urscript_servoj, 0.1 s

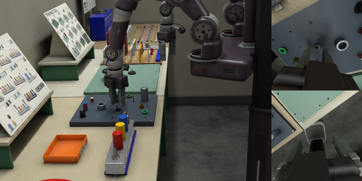R joints -20 11 30 113 0 26 20, 351 -81 155, 0 0 -100, 0 -100 0, 94. L joints 15 33 37 91 0 18 66, 414 284 38, 0 0 -100, 99 -15 0, 38. Torso joints 803. Base. Camera -443 1526 648, 49 -80 -35, -86 -50 -6
servoj([-0.3558, 0.1915, 0.5221, 1.9764, -0.0017, 0.4523, 0.3572]) # right
rq_move(0) # right
servoj([0.2615, 0.5778, 0.6486, 1.5962, -0.0006, 0.3203, 1.1562]) # left
rq_move(152) # left
set_torso([0.803])
set_base([0.000, 0.000, 0.0000])

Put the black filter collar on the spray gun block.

servoj([0.2632, 0.6193, 0.6614, 1.5709, -0.0002, 0.2885, 1.1539]) # left
